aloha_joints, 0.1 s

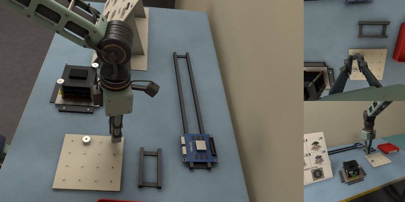R joints 9 28 6 92 -3 60 -17, 544 -43 57, -1 0 -100, 26 -97 0, 17. Torso joints 225. Base. Camera 585 -499 675, 6 68 -73, 100 1 9
[0.161, 0.484, 0.105, 1.614, -0.058, 1.053, -0.304, 0.12, 0.225, 0.000, 0.000, 0.000]

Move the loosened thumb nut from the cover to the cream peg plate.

[0.159, 0.500, 0.103, 1.635, -0.060, 1.014, -0.301, 0.07, 0.225, 0.000, 0.000, 0.000]
